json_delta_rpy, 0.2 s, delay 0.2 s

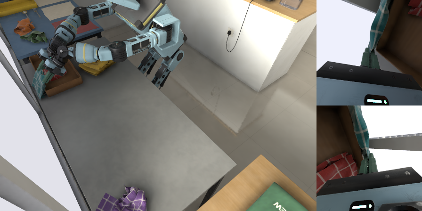R 818 -59 114, 81 0 -59, 59 1 81, 3. L 822 66 113, 80 2 -60, -60 0 -80, 3. Base. Camera 836 1197 954, -39 -52 -76, -80 60 0

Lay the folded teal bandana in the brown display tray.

{"right": {"position": {"x": -16.8, "y": -0.2, "z": -12.0}, "rotation": {"roll": 0.0, "pitch": 4.7, "yaw": 0.0}}, "left": {"position": {"x": -16.6, "y": -0.3, "z": -12.0}, "rotation": {"roll": -0.1, "pitch": 4.7, "yaw": 0.0}}}
